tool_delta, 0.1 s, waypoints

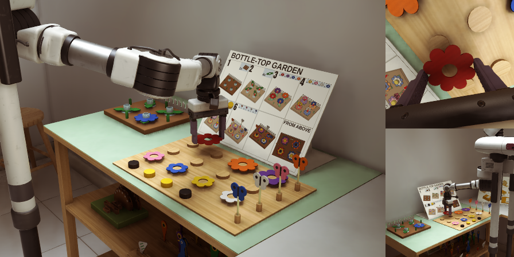R 47 545 1312, 1 100 0, -92 1 -39, 78. Base. Camera 601, 0 37 93, 100 0 0

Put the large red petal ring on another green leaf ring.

R417527493500500485492 B500500500
